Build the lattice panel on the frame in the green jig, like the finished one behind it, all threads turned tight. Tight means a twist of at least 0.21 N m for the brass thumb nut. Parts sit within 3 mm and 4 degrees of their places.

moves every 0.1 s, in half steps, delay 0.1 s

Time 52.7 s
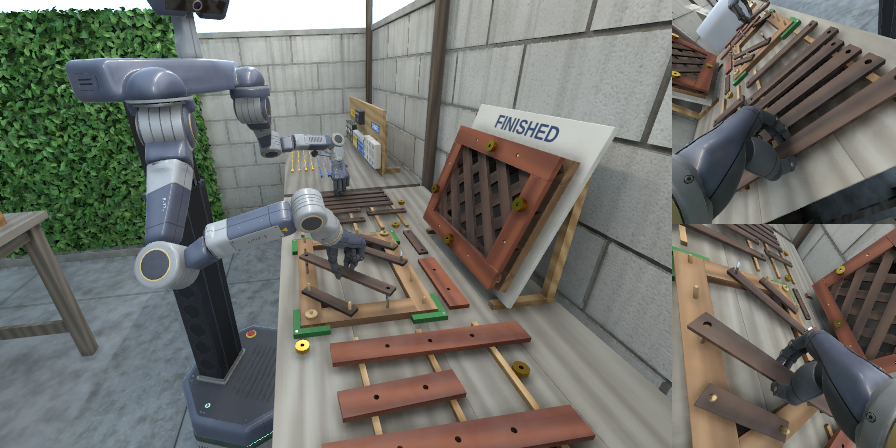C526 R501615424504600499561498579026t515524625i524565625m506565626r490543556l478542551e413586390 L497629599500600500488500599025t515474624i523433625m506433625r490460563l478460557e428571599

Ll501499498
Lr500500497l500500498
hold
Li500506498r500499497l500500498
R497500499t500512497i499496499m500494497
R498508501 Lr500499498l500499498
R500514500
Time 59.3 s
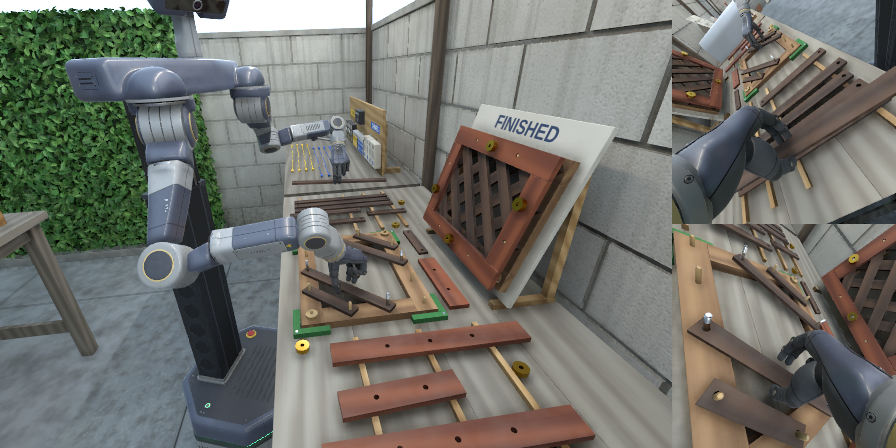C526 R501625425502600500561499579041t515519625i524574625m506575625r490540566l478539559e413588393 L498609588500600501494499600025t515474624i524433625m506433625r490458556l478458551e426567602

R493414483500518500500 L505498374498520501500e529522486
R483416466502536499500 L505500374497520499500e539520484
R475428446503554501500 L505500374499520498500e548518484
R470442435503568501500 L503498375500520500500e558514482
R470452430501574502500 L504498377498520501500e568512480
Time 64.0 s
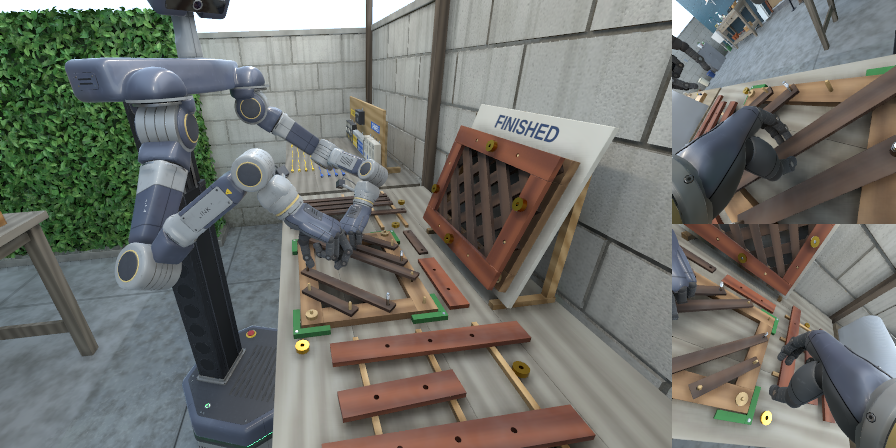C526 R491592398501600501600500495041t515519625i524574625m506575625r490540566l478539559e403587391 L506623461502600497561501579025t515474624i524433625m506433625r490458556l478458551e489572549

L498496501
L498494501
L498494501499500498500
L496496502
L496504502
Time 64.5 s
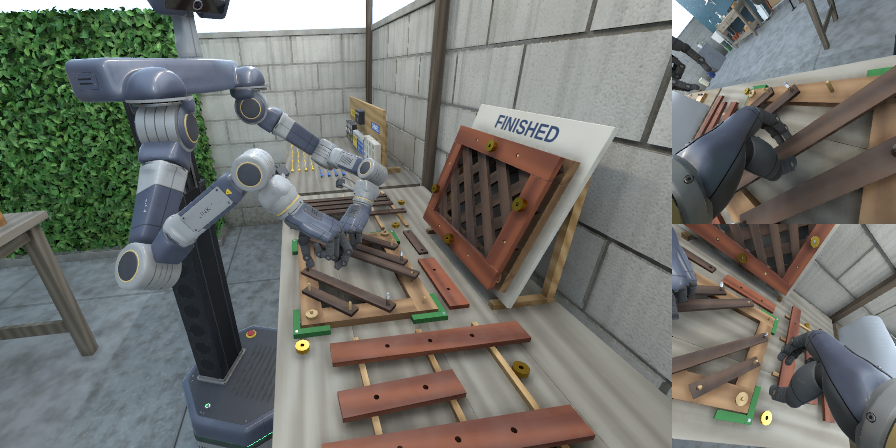C526 R491592398501600501600500495041t515519625i524574625m506575625r490540566l478539559e403587391 L506622461502600497561501579025t515474624i524433625m506433625r490458556l478458551e489572549

L498510501
L500508500t502489498m499506498r499499500
hold
hold
hold
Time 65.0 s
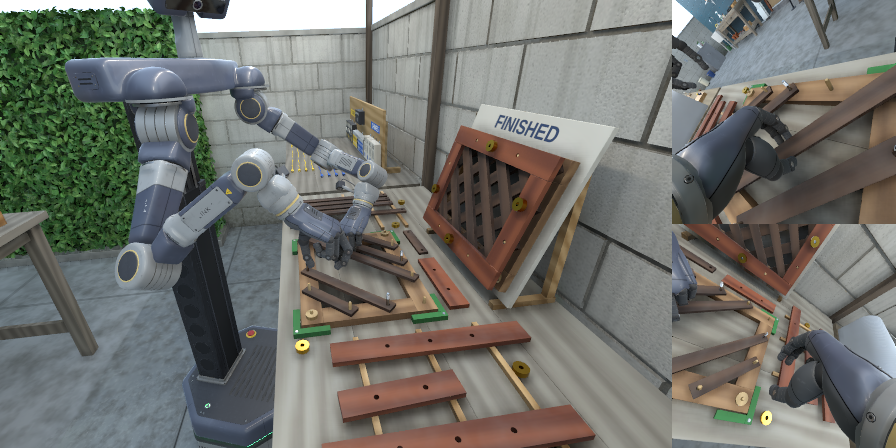C526 R491592398501600501600500495041t515519625i524574625m506575625r490540566l478539559e403587391 L505624461502600497561501579025t516474625i524434625m506434625r490457556l478458551e488573549

L499498503
hold
L497498503
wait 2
L496500502
L498500501500498500500
hold
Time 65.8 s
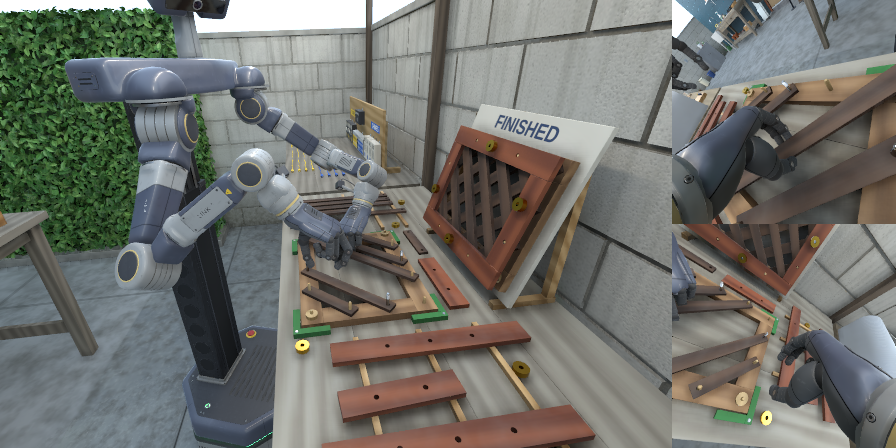C526 R491592398501600501600500495041t515519625i524574625m506575625r490540566l478539559e403587391 L505624461502600497561501579025t516474625i524434625m506434625r489457556l478458551e488573549

L500498500
hold
L498502501499500498500
L499506503
L499508503
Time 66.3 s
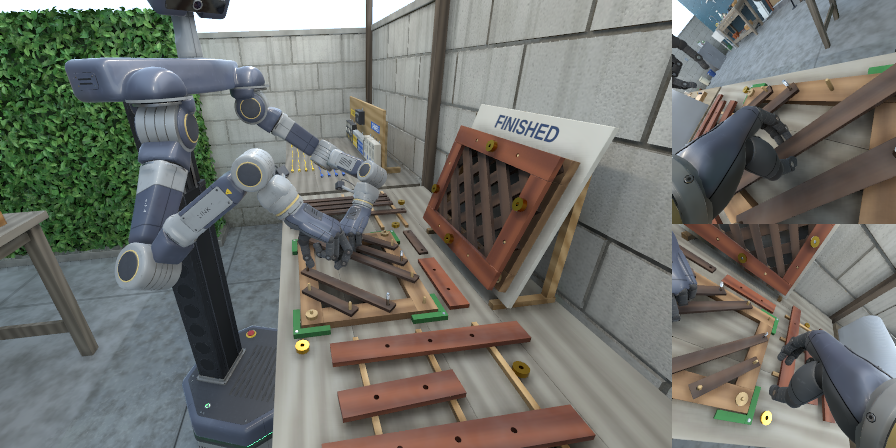C526 R491592398501600501600500495041t515519625i524574625m506575625r490540566l478539559e403587391 L505624461503600497560501580025t516474625i524434625m506434625r489457556l478458551e488573549

L499508503
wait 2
Lt500488497
hold
Lt500491498i500504499m500504499
L499502503t500497500i500501500m500501500
L499498503t500501500i500499500m500499500
Lt500502500i500498500m500498500e506492499
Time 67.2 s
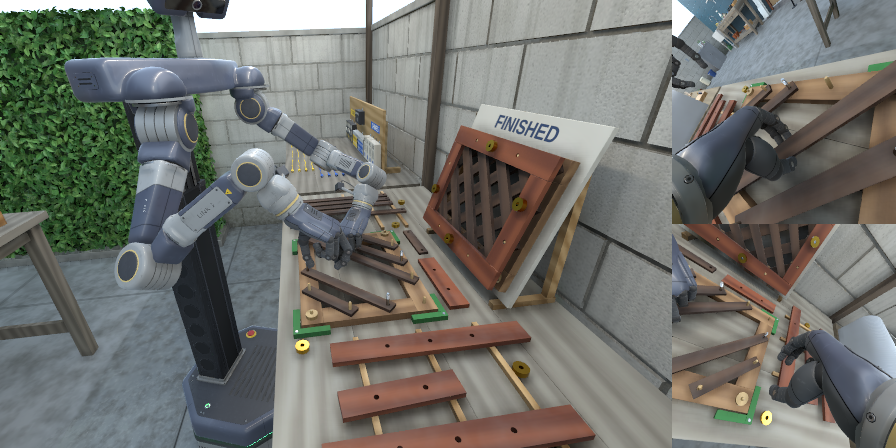C526 R491592398501600501600500495041t515519625i524574626m506575625r490540566l478539559e403587391 L506625461503600497560501580026t515474625i524433625m506433625r489457556l478458551e488573549

Lt500503500i500497500m500497500
Lt500504500i500496500m500496500
Lt500504500i500496500m500496500r500502503l501502502
Lm500497500r500501503l500501503
Lt500501500r500502507l501502506
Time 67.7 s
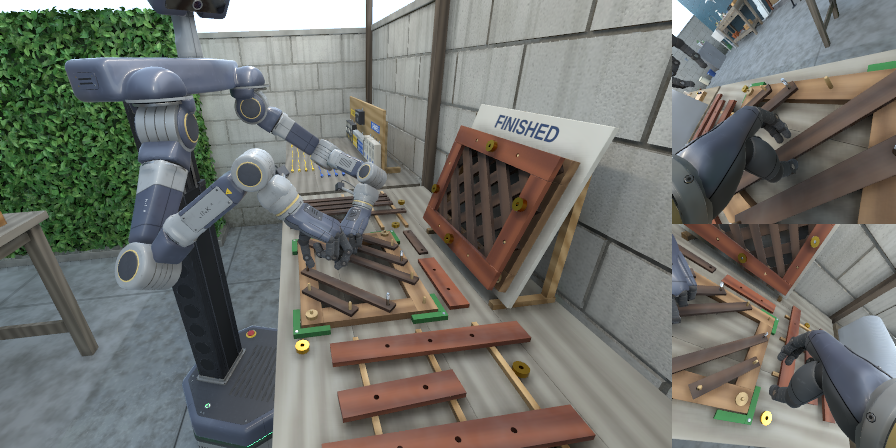C526 R491592398501600501600500495041t515519625i524574625m506575625r490540566l478539559e403587391 L506625461503600497560501580035t515479625i524429625m506429625r490457557l478459552e488572550

Lt500501500i499498500m500498500r500500504
Lr500500504l500500503
Lr500500502l500500502
Lr500500502
Lr500500502
Ll501500501
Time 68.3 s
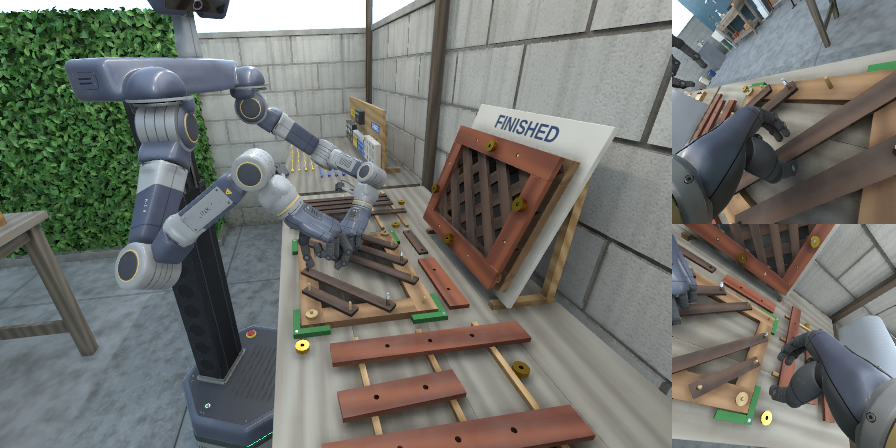C526 R491592398501600501600500495041t515519625i524574625m506575625r490540566l478539559e403587391 L506625461503600497560501580040t515481625i523426625m506426625r490459565l478461559e488572550

L497496503r500501501
L497480503
L498462505r500501501
L499438518500498500500
L497426540501494502500
L493444577501486502500e484494570
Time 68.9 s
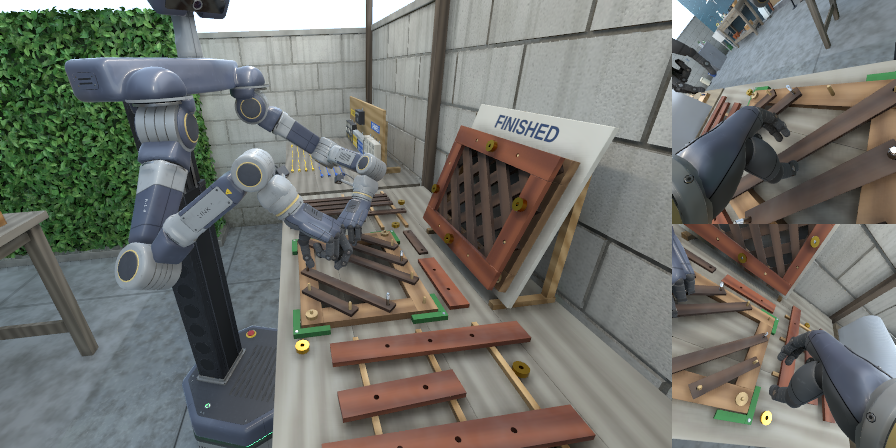C526 R491592398500600501600500495041t515519625i524574625m506575625r490540566l478539559e403587391 L505617462503600497560501580040t515481625i523426625m506426625r490460566l479461559e489570552

L491472608501482502500e457510594
L492490625501480502500e435520597
L492498629501478502500e420522593
L490500630501478502500e411518583
L492500629501478502500e407514572
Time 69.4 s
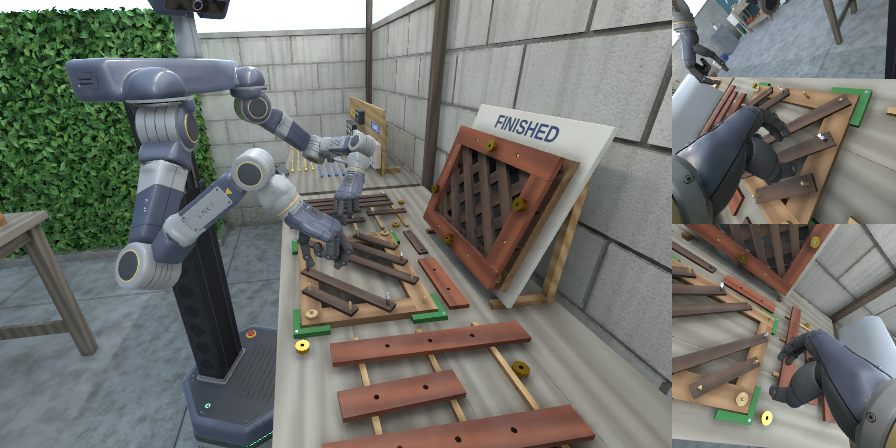C526 R491592398501600501600500495041t515519625i524574625m506575625r490540566l478539559e403587391 L504608491503600497545501589040t515481625i523426625m506426625r490460566l479461559e476573576

L492500629501478502500e407508561
L492502629502478504500e408504550
L492502629503476503500e413500541
L492502629503478501500e417494535
L492500629501478502500e425490528
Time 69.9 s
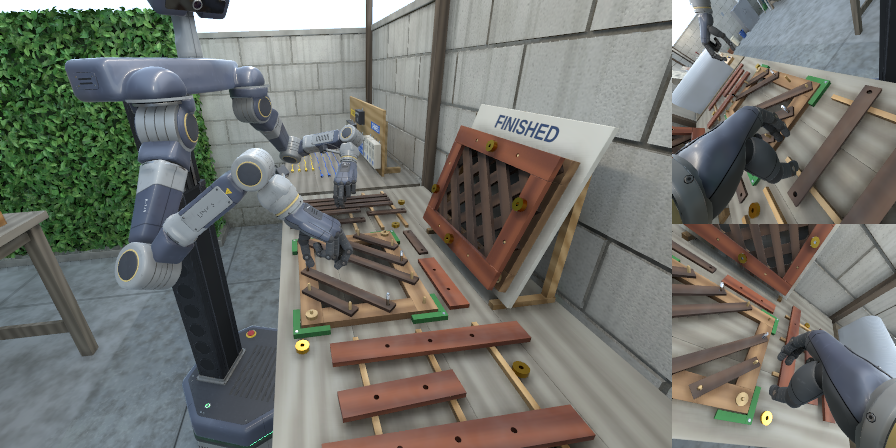C526 R491592398501600501600500495041t515519625i524574626m506575625r490540566l478539559e403587391 L502608527502600498524501597040t515481625i523426625m506426625r490460566l479461559e449576592

L492500629502478504500e433488522
L492500629503478501500e444486517
L492500629503478501500e452482516
L491500628503478501500e463480516
L493500622503478501500e472478516
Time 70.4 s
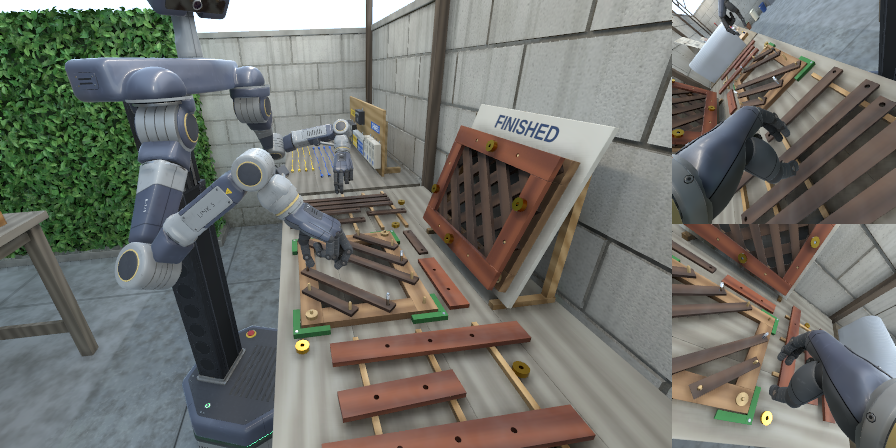C526 R491592398501600501600500495041t515519625i524574625m506575625r490540566l478539559e403587391 L500609563501600499503501600040t515481625i523426625m506426625r490460566l479461559e431572598

L494502603501482502500
L494508579501486502500
L496522543503492501500
L498530516
L499520503
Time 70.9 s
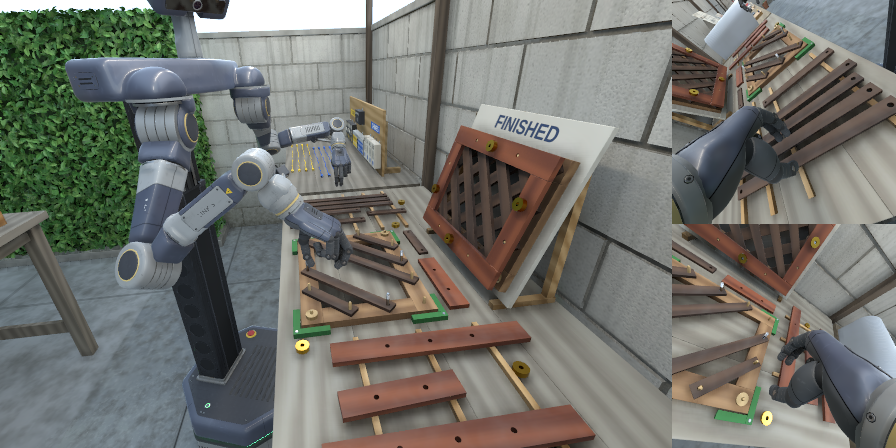C526 R491592398500600501600500495041t515519625i524574625m506575625r490540566l478539559e403587391 L499611588500600500488500599040t515481625i523426625m506426625r490460566l479461559e426569600

hold
hold
hold
hold
hold
L498500496
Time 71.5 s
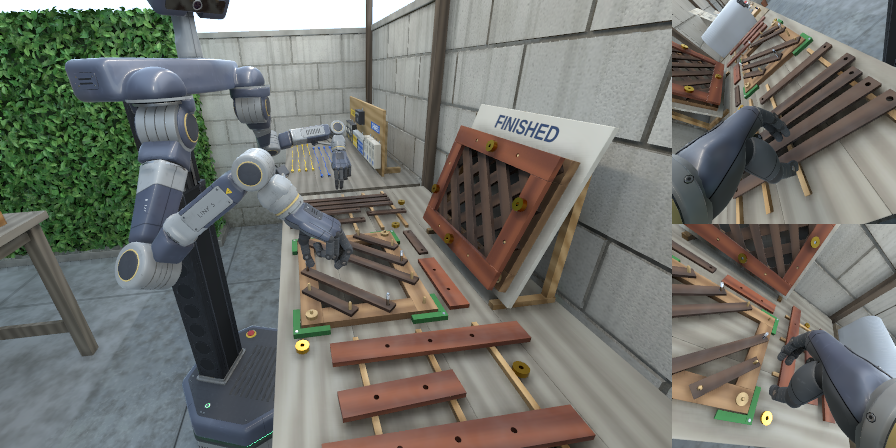C526 R491592398500600501600500495041t515519625i524574625m506575625r490540566l478539559e403587391 L499614588500600500488500599040t515481625i523426625m506426625r490460566l479461559e426570600

hold
hold
hold
L497518499
L497538497
L497552497e495514489
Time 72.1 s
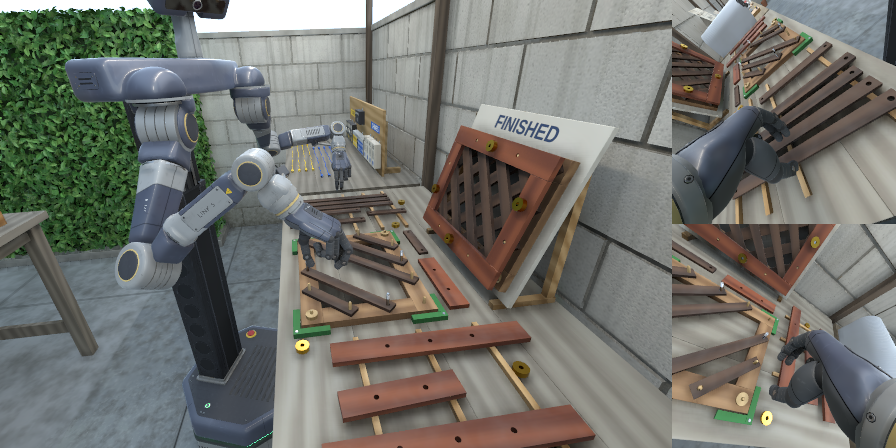C526 R491592398500600501600500495041t515519625i524574625m506575625r490540566l478539559e403587391 L499616588500600500488500599040t515481625i523426625m506426625r490460566l479461559e426571599

L497556499499500498500e498514490
L497544499
L497530499
L498516501
Lm501497501
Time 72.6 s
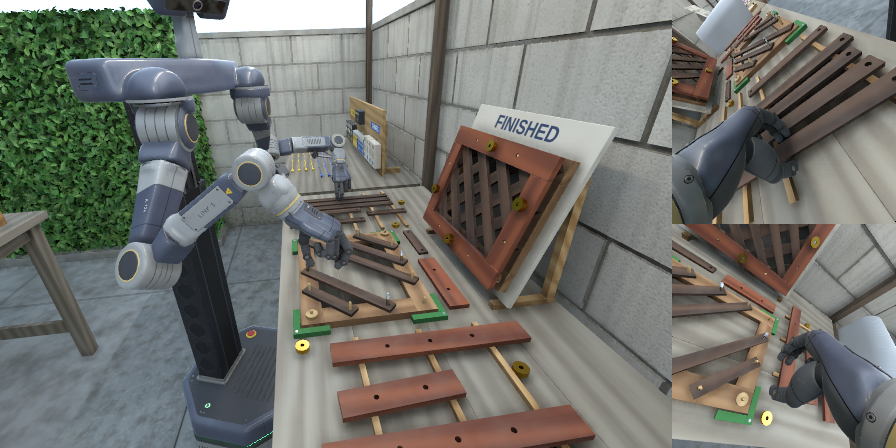C526 R491592398500600501600500495041t515519625i524574625m506575625r490540566l478539559e403587391 L499628587500600500488501599038t515481625i523426625m506428624r490460566l479461559e426574596

hold
Lm501495502
Lt500495500i500503501m500501502
Lt500494499i500504500m500502501
Lt500494500i500505500m500503501
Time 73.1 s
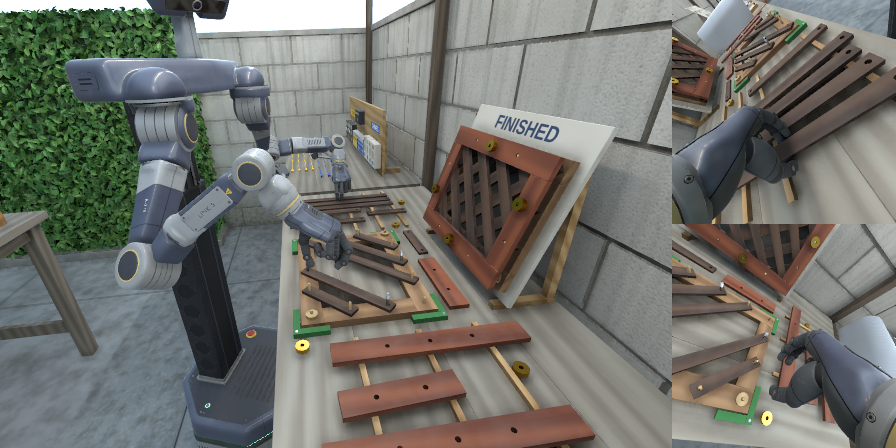C526 R491592398500600501600500495041t515519625i524574625m506575625r490540566l478539559e403587391 L499628587501600499488501599037t515480625i523426625m506429624r490460566l479461559e426575596

Lt500495500i500506500m500504501
Lt500499500m500499501
L497502499t500501500i500505500
Lt500497499i500501499m500501499
Lt500491498i500502499m500503499r500500499l500500499
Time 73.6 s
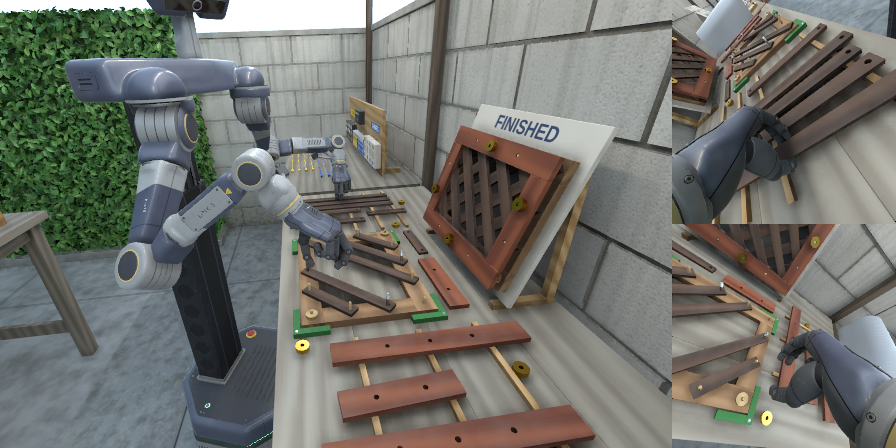C526 R491592398501600501600500495041t515519625i524574625m506575625r490540566l478539559e403587391 L499629587501600499488501599028t515476625i523433626m506433625r490460566l479461559e426575596

Lt501486497i500503499m500505499r500500497l500500497
Lt501486497i499505499m500506499l501500497
Li499506499r500500497
Lt501488497r500500497l501499498
Ll501500498
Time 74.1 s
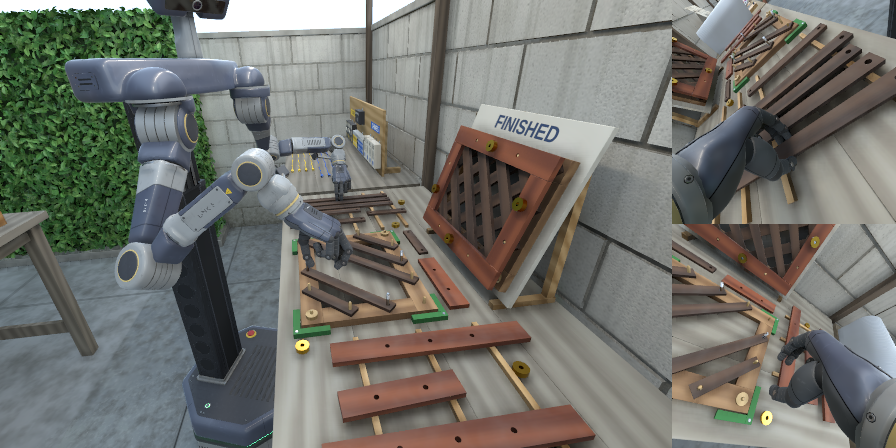C526 R491592398501600501600500495041t515519625i524574625m506575625r490540566l478539559e403587391 L499629587501600499488501599025t515474624i523433626m506433625r490460562l479460556e426575596

Lr500500497l500500498
Lr500499497l500500498
L497500499
L497490499r500499497l500499498
L497474499
L498450501
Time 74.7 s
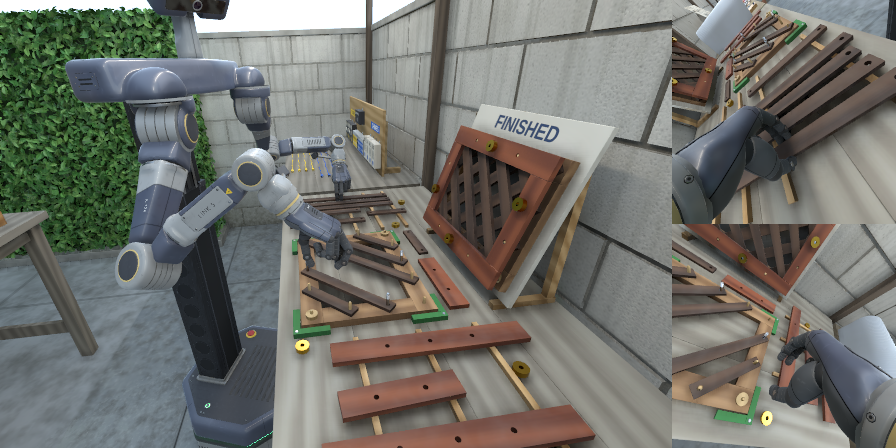C526 R491592398500600501600500495041t515519625i524574626m506575625r490540566l478539559e403587391 L499627587500600500488500599025t515474624i523433626m506433626r490459558l478460553e426575596

L498432496r500499499l500499499
L499426477500502500500e501476517
L500430450500508500500
L504452418500512500500r500499499
L507478393500516500500
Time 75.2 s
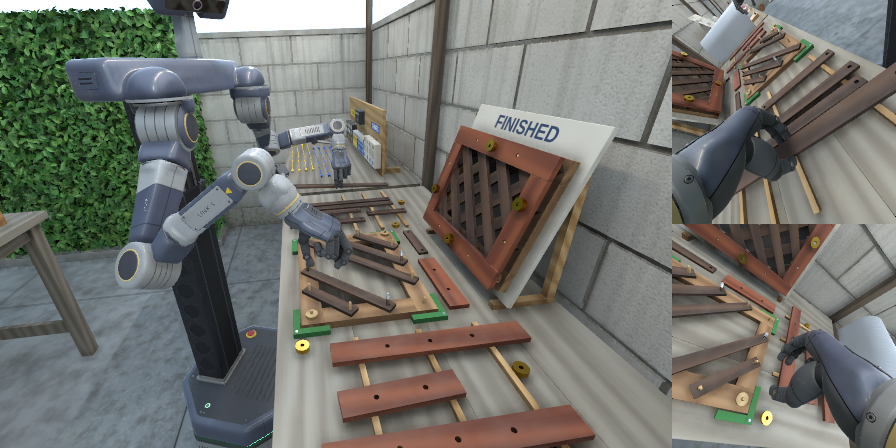C526 R491592398501600500600500495041t515519625i524574626m506575625r490540566l478539559e403587391 L499610580501600500492500600025t515474624i523433626m506433626r490458557l478458551e426570600

L506494380500518500500e532516489
L507498378498518501500e541514489
L507498378498518501500e550514485
L507500378498520501500e559514481
L505500378499520498500e568510480
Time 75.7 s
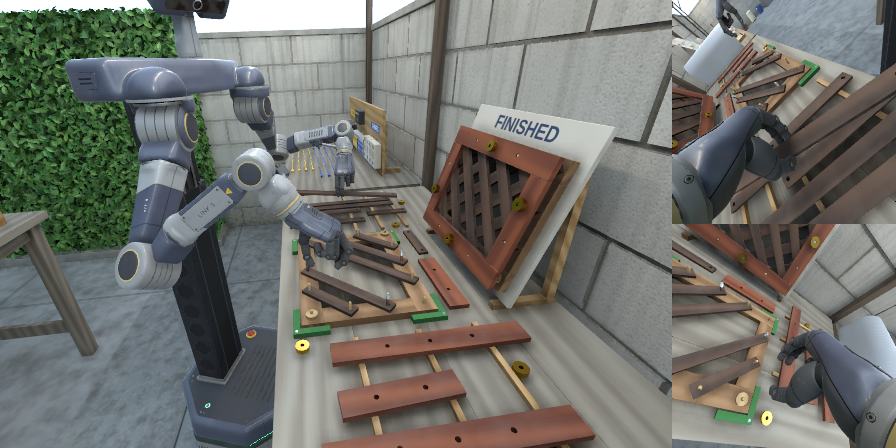C526 R491592398500600501600500495041t515519625i524574625m506575625r490540566l478539559e403587391 L501608546499600500509500600025t515474624i523433626m506433626r490458556l478458551e436574596

L506498376499518498500e572508476
L506498376497518499500e582504467
L507498378497518499500e586500461
L508500379499518498500e588496452
L508498379499518498500e591492442
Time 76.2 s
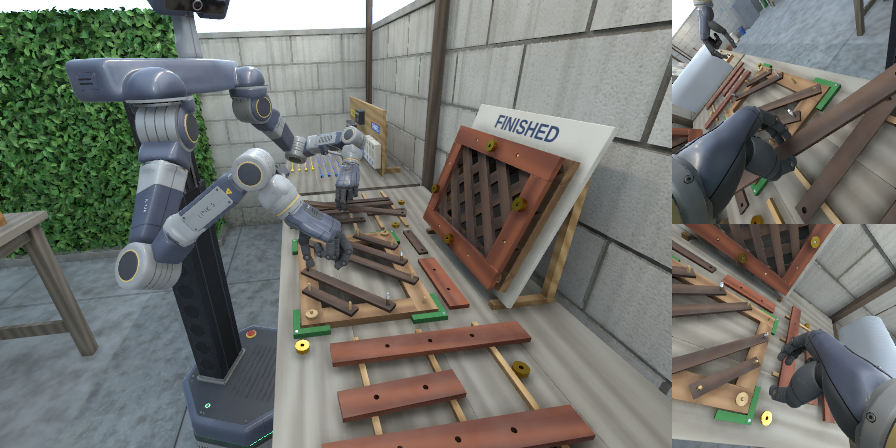C526 R491592398500600501600500495041t515519625i524574626m506575625r490540566l478539559e403587391 L504609512500600500527500596025t515474624i523433626m506433626r490458556l478458551e458575588

L508498379498518501500e588490432
L508498379498518501500e586486422
L509498379497518499500e581480414
L509498379497518499500e573476406
L508498379499518498500e563472397
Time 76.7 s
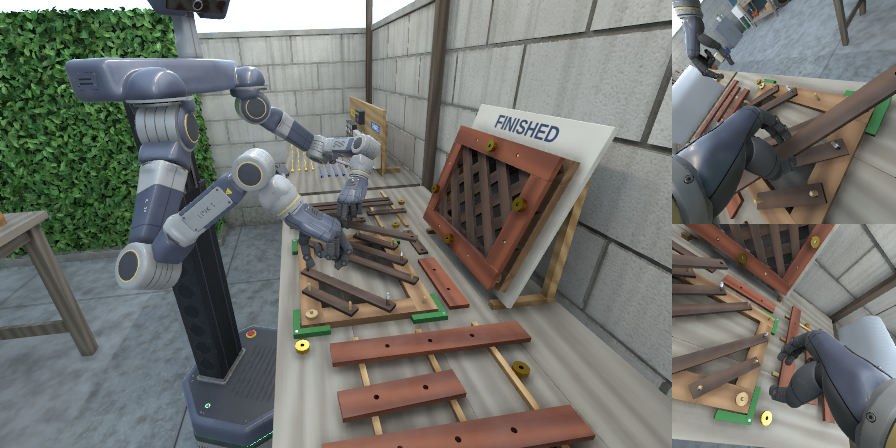C526 R491592398500600501600500495041t515519625i524574625m506575625r490540566l478539559e403587391 L506609478499600500544501590025t515474624i523433626m506433626r490458556l478458551e482572568

L509498379498518496500e553470390
L510498381497518497500t500489498m500507497r499499500e542468384
L509498388497518499500e529468383
L507504410497514499500e514472401
L506512437497510499500
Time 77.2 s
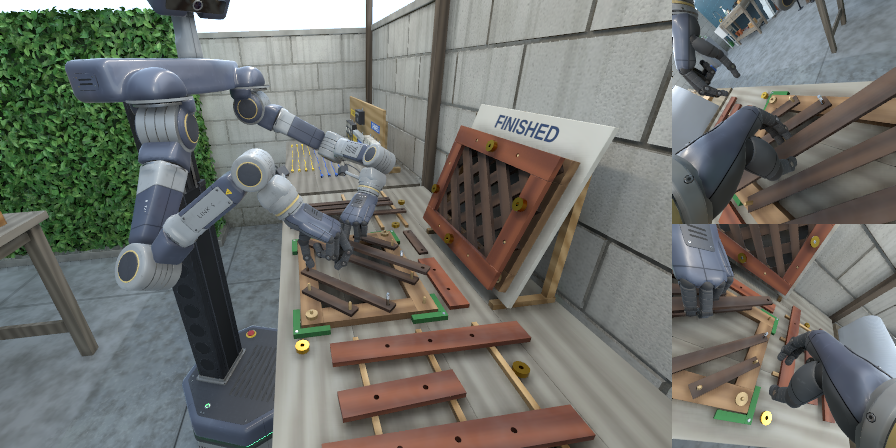C526 R491592398500600501600500495041t515519625i524574625m506575625r490540566l478539559e403587391 L507609445499600500559501581025t515474625i523434626m507434625r490457556l478458551e496563537

L505520470
L504524494
L502518504
L499508503
hold
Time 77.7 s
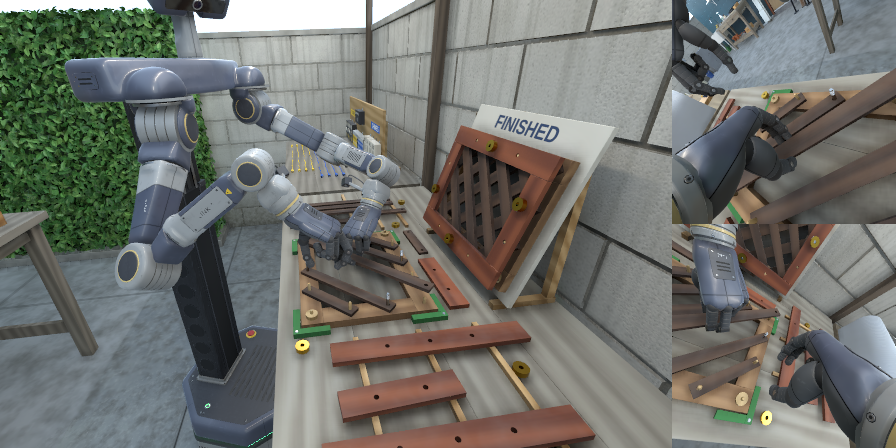C526 R491592398501600501600500495041t515519625i524574625m506575625r490540566l478539559e403587391 L508614438499600499562501579025t515474625i523434626m507434625r489457556l478458551e495562527

hold
hold
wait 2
Lt502488497m499506498
L500498504
L499498507
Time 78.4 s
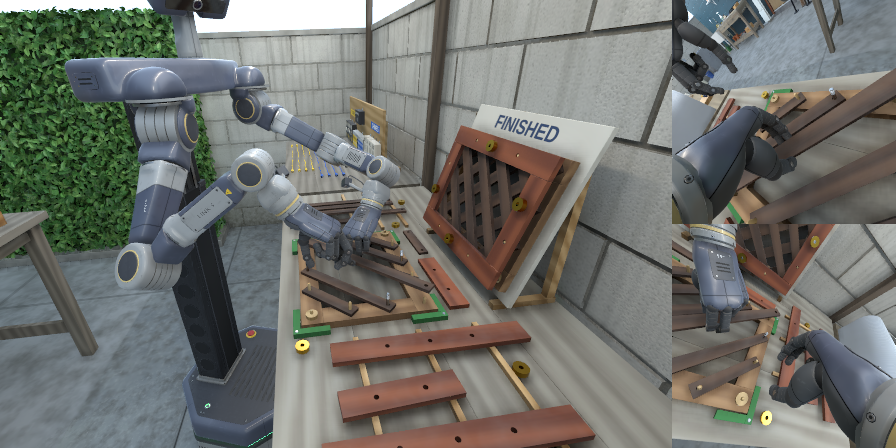C526 R491592398501600501600500495041t515519625i524574625m506575625r490540566l478539559e403587391 L508615438499600499561501579025t515474625i523434626m507434625r489457556l478458551e495562527

L498498505
hold
hold
L496508502499502498500
L496518502498504496500
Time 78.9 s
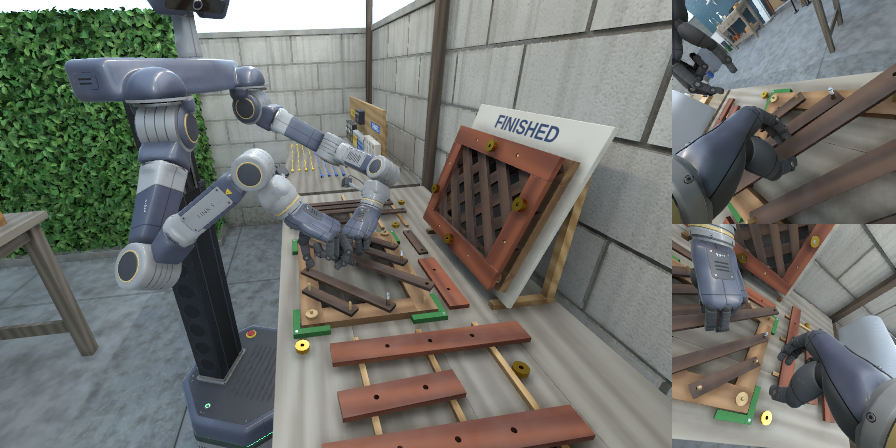C526 R491592398501600501600500495041t515519625i524574625m506575625r490540566l478539559e403587391 L509615439500600499562501579025t516474625i523434626m506434625r489457556l478458551e495562527

L497522503
L499522503
L499524503t500488497
L497520503
L499510503
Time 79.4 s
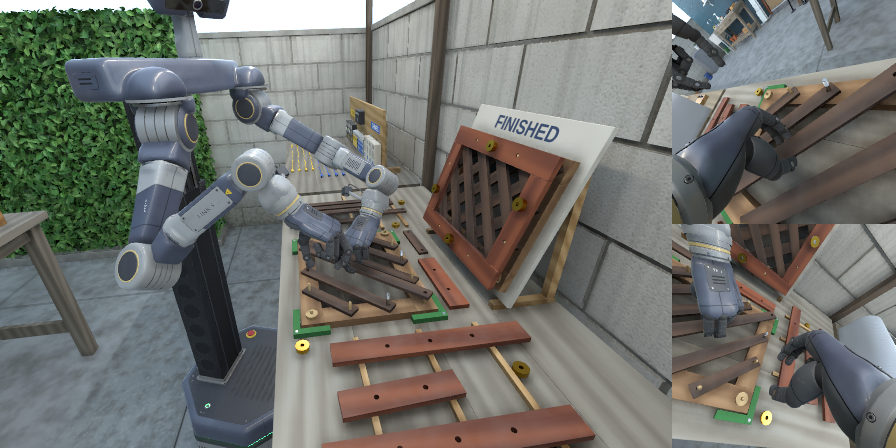C526 R491592398501600501600500495041t515519625i524574625m506575625r490540566l478539559e403587391 L508622439501600498563501578025t516474625i523434626m506434625r489457556l478458551e494565526

L499502503
hold
hold
L499506503499500498500
L498512501
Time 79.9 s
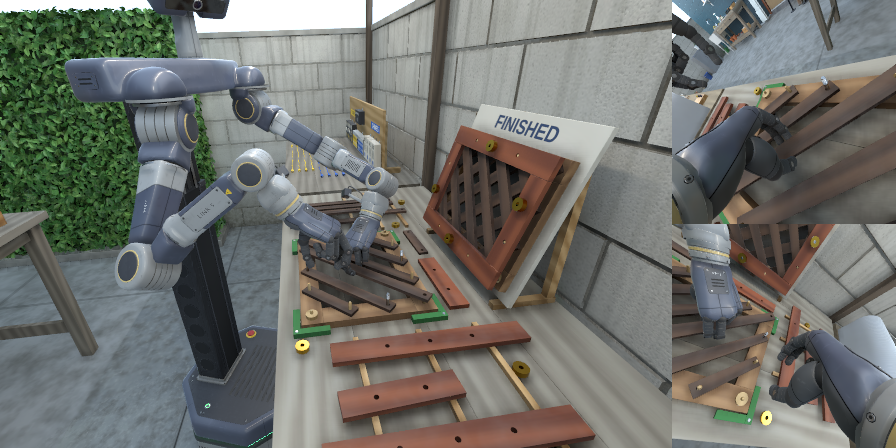C526 R491592398501600501600500495041t515519625i524574625m506575625r490540566l478539559e403587391 L508623439501600498563501578025t515474625i523434626m506434625r489457556l478458551e493566526

L498514501
L496514502499500498500
L497508503
hold
hold
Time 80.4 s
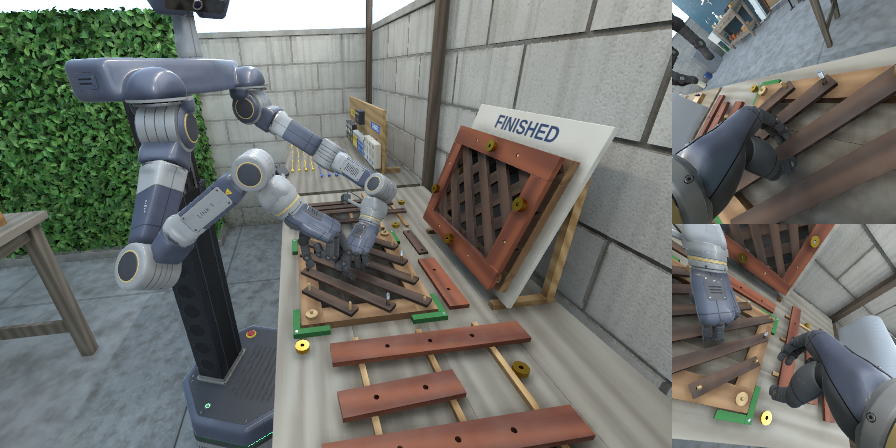C526 R491592398501600501600500495041t515519625i524574625m506575625r490540566l478539559e403587391 L508626439502600498563500578025t515474625i523434626m506434625r489457556l478458551e492567526

hold
L498498501t500494499i500503499m500503499
Lt499500500i500501500m500501500
Lt500502500i500498500m500498500
Lt500502500i500497500m500497500
Lt500503500i500496500m500496500
Lt500505500i500494500m500494500r500501502l500501501
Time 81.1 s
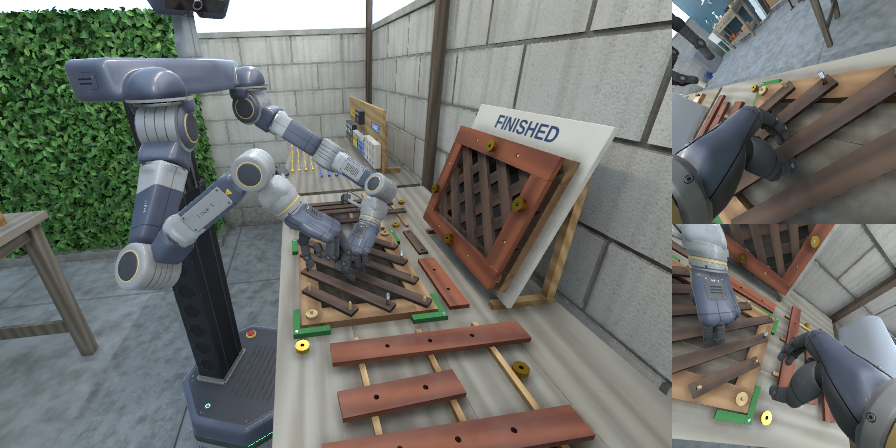C526 R491592398501600501600500495041t515519625i524574626m506575625r490540566l478539559e403587391 L508626439502600498563500578030t515477625i523432626m506432625r489457556l478458551e492567526

Lr500500504l500501504
Lt500502500r500501504l500501503
Ll501501505
Lr501503504
Ll501501504
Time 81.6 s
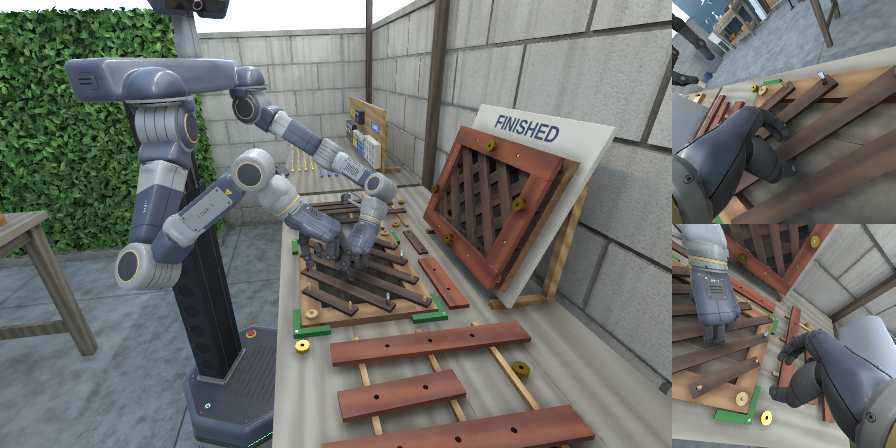C526 R491592398501600501600500495041t515519625i524574625m506575625r490540566l478539559e403587391 L508626439502600498563500578040t515481625i523426626m506426625r490458560l478460555e492567526

Lr500501504
Lr500500502
Lr500500502l500500501
L499490503
L499474503
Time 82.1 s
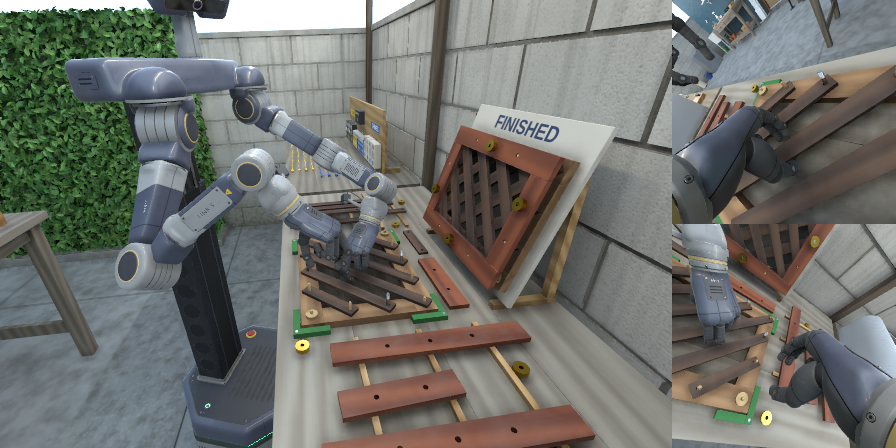C526 R491592398501600501600500495041t515519625i524574625m506575625r490540566l478539559e403587391 L508626439502600498563500578040t515481625i523426626m506426625r490460565l479461559e492567526

R498500512498496501500 L501452506e514480513
R498502527498490501500 L503428516500498500500e519474524
R497504554500480500500 L510426539500492500500e516480543
R495508585500468500500 L520446568501486502500e507494567
R496512608500460500500 L531470593501480502500e497508584
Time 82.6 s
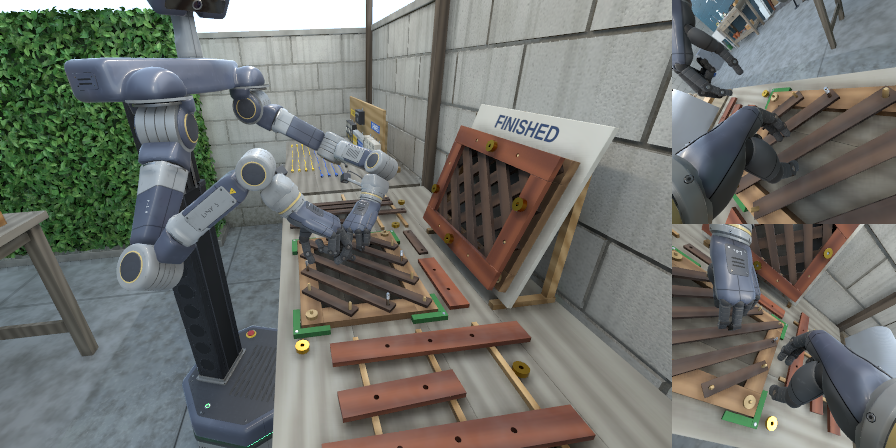C526 R490593406500600500600500507041t515519625i524574626m506575625r490540566l478539559e403587392 L510611444503600498559500580040t515481625i523426626m506426625r490460566l478461559e496563532

R498512618500456500500 L535490609499478503500e485516593
R497514621500454500500 L538498614499476503500e476516593
R495514622500454500500 L538500614501476502500e469516587
R495514622502454499500 L538500614503476501500e466512579
R496514619502454499500 L538500614503476501500e463510572
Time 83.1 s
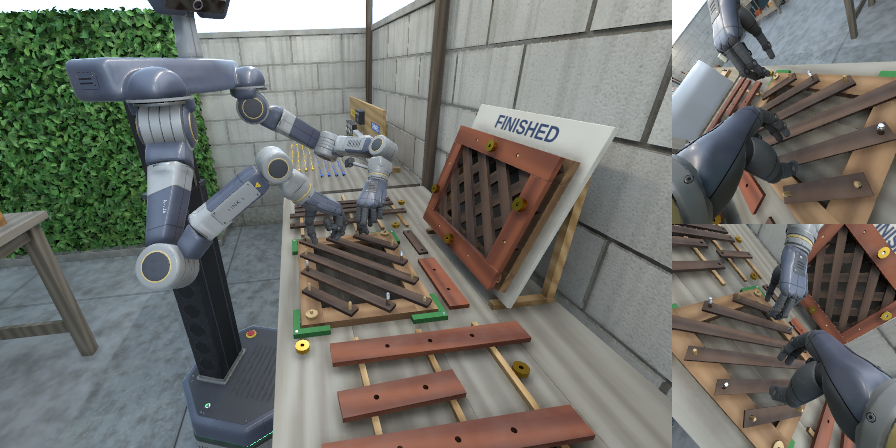C526 R490597439500600500588500548041t515519625i524574625m506575625r490540566l478539559e411589394 L521608474501600498540501592040t515481625i523426626m506426625r490460566l478461559e491566558

R496514619500454500500 L538498614501476502500e463506566
R496514619500454500500 L538500614501476502500e464504559
R496514619502454499500 L538500614503476501500e465500552
R496514619502454499500 L538498614502476499500e468496546
R496514619502454499500 L540498614500476500500e471494540
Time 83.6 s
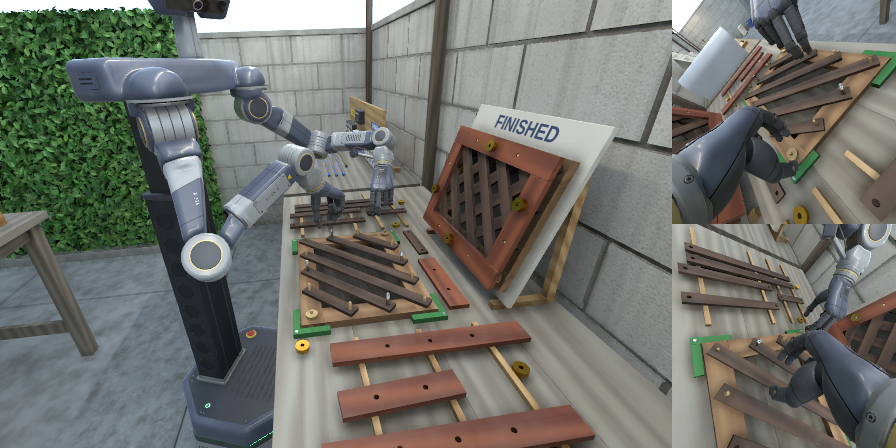C526 R489601472499600500558501582041t515519625i524574625m506575625r490540566l478539559e431586396 L532609506501600499517501598040t515481625i523426626m506426625r490460566l478461559e480569576

R496514619502454499500 L538498614501476502500e475492534
R496514619502454499500 L537498613503476501500e480488530
R496514619502454499500 L538498610502476499500e487486525
R498514618502454499500 L532502597502480499500e493486518
R497514616502456499500 L523508575502484499500e497490512
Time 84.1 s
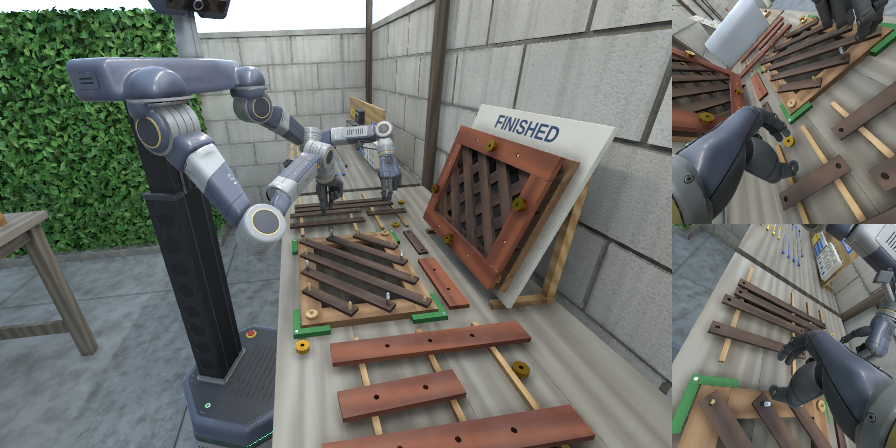C526 R488606506499600499516501599041t515519625i524574625m506575625r490540566l478539559e456578410 L543609538500600499494501600040t515481625i523426626m506426625r490460566l478461559e472566586

R497514601504462498500 L515516546502490499500
R498516577504470498500 L506524519
R501522548502480499500 L499522503500498500500
R500528520502490499500 L497510497
R499524503
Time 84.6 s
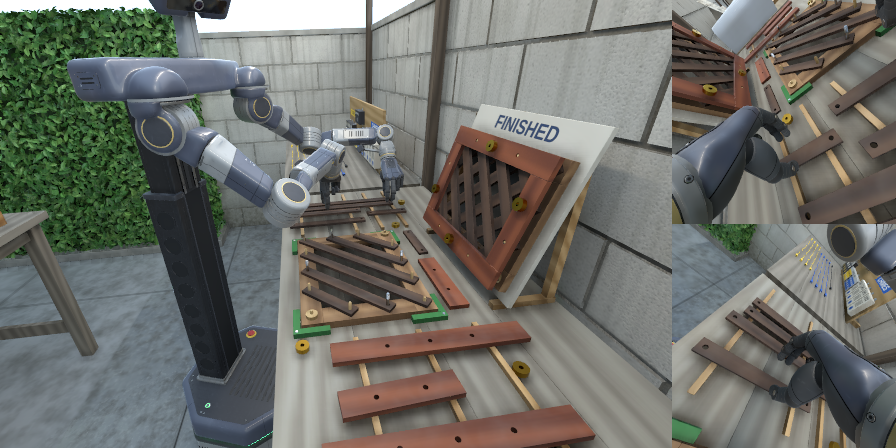C526 R488612528500600499487501599041t515519625i524574625m506575625r490540566l478539559e467571431 L546614547500600499487501599040t515481625i523426626m506426625r490460566l478461559e471566587

hold
hold
hold
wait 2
L498498496
R498498496 L498498494
